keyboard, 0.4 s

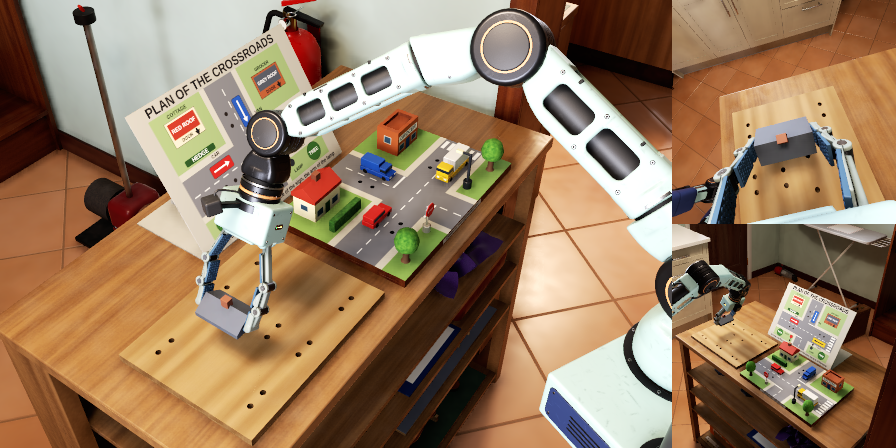R -179 868 799, -30 87 -40, -81 -1 58, 85. Camera 985, -1 66 75, 100 2 0

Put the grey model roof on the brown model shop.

> d42 r20 w80 e13 x9
